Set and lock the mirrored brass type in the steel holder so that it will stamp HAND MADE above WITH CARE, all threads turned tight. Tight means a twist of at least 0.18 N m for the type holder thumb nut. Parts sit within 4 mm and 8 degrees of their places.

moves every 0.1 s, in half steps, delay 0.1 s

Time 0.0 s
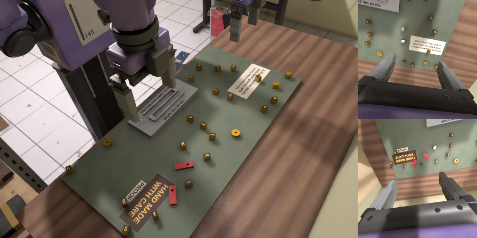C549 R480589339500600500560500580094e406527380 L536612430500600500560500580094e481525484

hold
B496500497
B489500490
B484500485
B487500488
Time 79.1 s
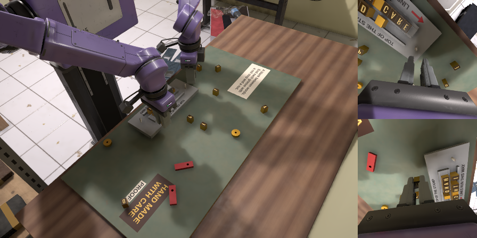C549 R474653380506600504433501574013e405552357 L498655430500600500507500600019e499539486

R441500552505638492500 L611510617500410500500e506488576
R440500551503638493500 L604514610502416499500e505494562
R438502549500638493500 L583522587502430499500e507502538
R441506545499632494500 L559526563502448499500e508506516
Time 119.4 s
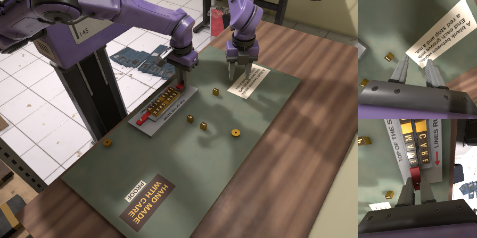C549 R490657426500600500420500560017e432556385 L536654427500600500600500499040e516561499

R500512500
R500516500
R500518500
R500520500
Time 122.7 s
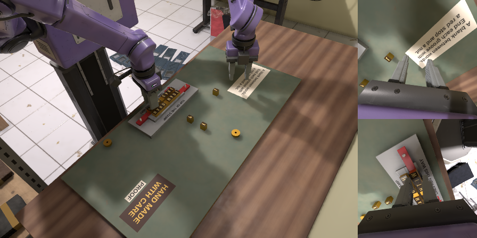C549 R463656402500600500438500579024e412543370 L536654427500600500600500499040e516561499

hold
Re503488517
Re508470549
Re513456576
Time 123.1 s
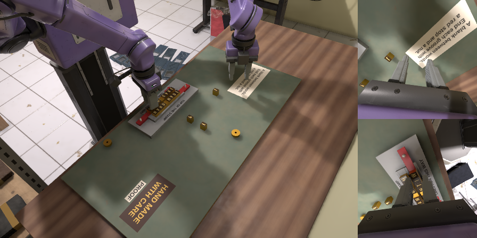C549 R463656402500600500438500579024e412543370 L536654427500600500600500499040e516560499

Re515452594
Re515456598 L498498501
Re514464597
Re512472593
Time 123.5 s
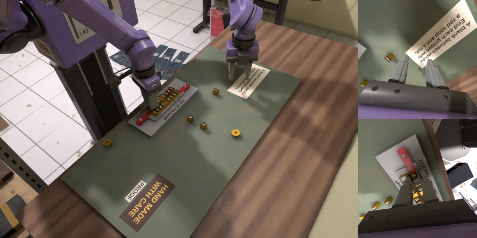C549 R463656402500600500438499579024e414536383 L536654427500600500600500499040e516561499

Re510480574
hold
hold
hold
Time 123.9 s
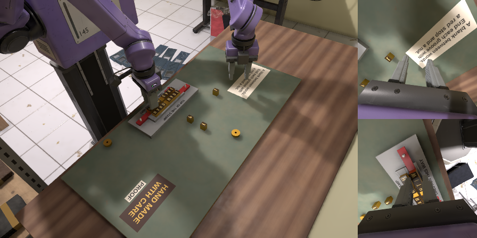C549 R463656402500600500438500579024e416532395 L536654427500600500600500499040e516560499

hold
hold
R500500500
R496500498500500500509
R482500483500506500500
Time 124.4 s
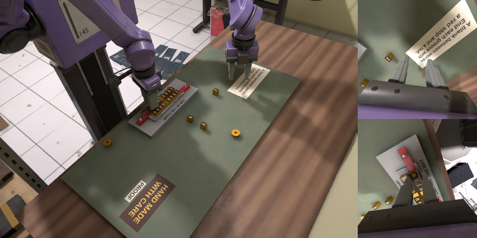C549 R463656402500600500438500579024e416532396 L536654427500600500600500499040e516560499

R461500463500512500500
R434498437500520500500
R411498418500524500500
R398498405500528500500
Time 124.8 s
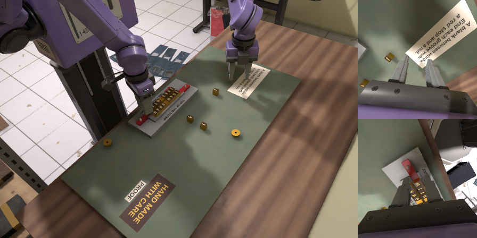C549 R457656396500600500444500583033e413530394 L536654427500600500600500499040e516560499

R390500400500530500500
R389504399498532501500
R392508402498532501500
R412516420498528501500
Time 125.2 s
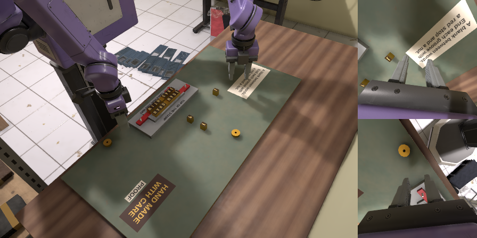C549 R440656380501600500458500591033e403527387 L536654427500600500600500499040e516560499

R437522442498520501500
R464520468498512501500
hold
R494504494
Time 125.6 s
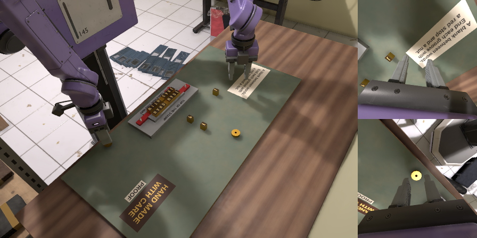C549 R430659371501600500468500595033e399527382 L536654427500600500600500499040e516560499

hold
hold
hold
R500508500500494500500
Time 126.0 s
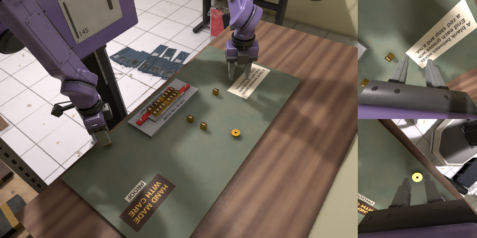C549 R430659371500600500468500595033e399527382 L536654427500600500600500499040e516560499

R500518500500490500500
R500536500
R500546500
R498540501
